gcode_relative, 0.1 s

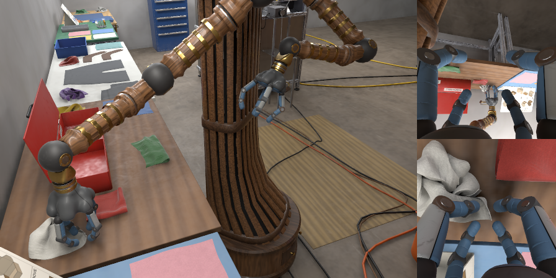R -226 -908 884, 0 0 -100, 99 11 0, 42, tips 0 -30 179, 31 0 179, 0 31 179, -31 0 179. L 82 -223 1049, -27 -51 -82, 90 17 -41, 100, tips 0 60 179, 60 0 179, 0 -59 179, -60 0 179. Base. Camera 443 -1317 1599, -41 76 -51, 89 45 -3

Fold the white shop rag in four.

T1 G91 G1 X-0.1 Y0.2 Z-2.3 A0.0 B0.0 C0.0 S41.8
